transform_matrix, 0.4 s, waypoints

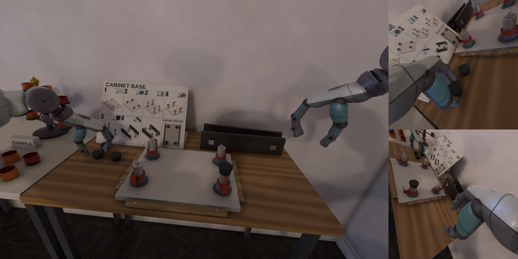R 844 -277 217, 0 1 -100, 53 85 1, 52, tips 21 22 153, 34 94 155, 9 94 155. L 701 467 37, 0 0 -100, -87 50 -1, 50, tips 21 -23 153, 34 -93 155, 9 -93 155. Camera 282 -114 436, 85 32 -43, 38 -93 5
right matrix: -0.846 0.533 0.001 0.844 0.533 0.846 0.007 -0.277 0.003 0.006 -1.000 0.217; gripper: 0.052; thumb: 0.021 0.022 0.153; index: 0.034 0.094 0.155; middle: 0.009 0.094 0.155
left matrix: -0.497 -0.867 0.004 0.701 -0.867 0.497 -0.004 0.467 0.002 -0.005 -1.000 0.037; gripper: 0.050; thumb: 0.021 -0.023 0.153; index: 0.034 -0.093 0.155; middle: 0.009 -0.093 0.155

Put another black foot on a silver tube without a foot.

right matrix: -0.850 0.526 -0.002 0.845 0.526 0.850 0.005 -0.277 0.004 0.003 -1.000 0.217
left matrix: -0.494 -0.869 -0.003 0.702 -0.869 0.494 0.002 0.467 -0.001 0.004 -1.000 0.030; gripper: 0.044; thumb: 0.022 -0.025 0.153; index: 0.034 -0.090 0.154; middle: 0.009 -0.090 0.155
